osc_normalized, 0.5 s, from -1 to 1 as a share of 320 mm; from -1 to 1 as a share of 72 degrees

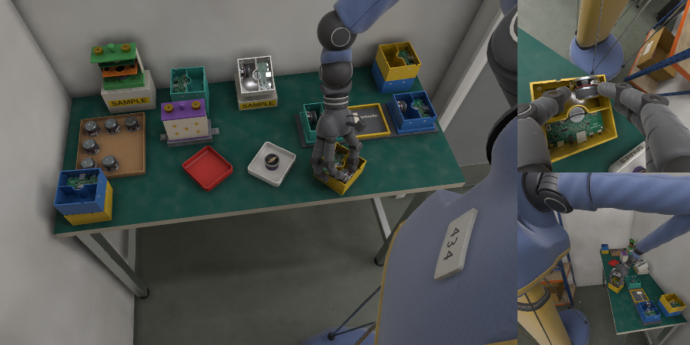R 254 -463 62, -22 54 -81, 61 72 31, 53, tips 0 -62 177, 15 0 170, -15 27 178. Base. Camera 286 126 980, 15 -50 -85, -96 -27 -1

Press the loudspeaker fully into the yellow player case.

[-0.014, -0.016, 0.127, 0.013, -0.133, 0.188, 0.31, 0.000, 0.000, 0.000, 0.000, 0.000, 0.000, 0.000, 0.000, 0.000, 0.000, 0.000, 0.000]
